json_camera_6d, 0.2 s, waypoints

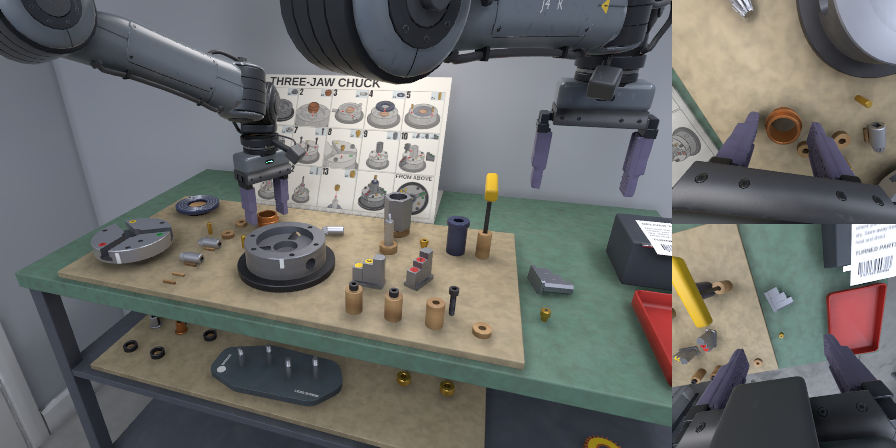R 314 -56 558, 2 90 43, 94 13 -31, 94. L -135 -23 847, 2 90 43, -74 30 -60, 60. Base. Camera 382, -2 -90 -43
{"right": {"position": [0.314, -0.056, 0.558], "rotation": [0.335, -0.411, 0.848, 0.942, 0.126, -0.311], "gripper": 0.094}, "left": {"position": [-0.135, -0.023, 0.847], "rotation": [0.669, 0.309, -0.676, -0.743, 0.300, -0.598], "gripper": 0.060}, "base": [0.000, 0.000, 0.000]}

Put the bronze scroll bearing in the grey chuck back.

{"right": {"position": [0.314, -0.056, 0.558], "rotation": [0.335, -0.412, 0.848, 0.942, 0.126, -0.311], "gripper": 0.094}, "left": {"position": [-0.134, -0.024, 0.848], "rotation": [0.669, 0.311, -0.675, -0.743, 0.303, -0.597], "gripper": 0.020}, "base": [0.000, 0.000, 0.000]}
